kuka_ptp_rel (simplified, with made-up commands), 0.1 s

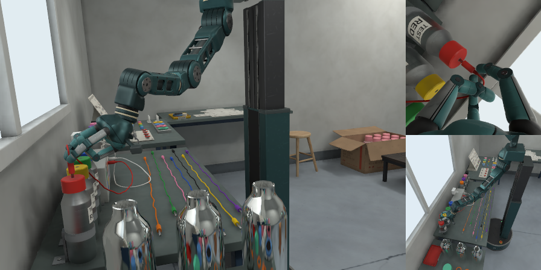R joints -49 51 45 -12 -76 31, 603 474 252, 84 29 -46, 43 15 89, 24, tips 0 30 106, 13 8 152, -14 8 152. Torso joints 763. Base. Camera 497 1277 447, -25 -95 -20, -96 26 -5

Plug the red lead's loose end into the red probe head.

PTP_REL {A1 0.00, A2 0.06, A3 -0.15, A4 0.00, A5 0.08, A6 0.01}
GRIP(3.2)
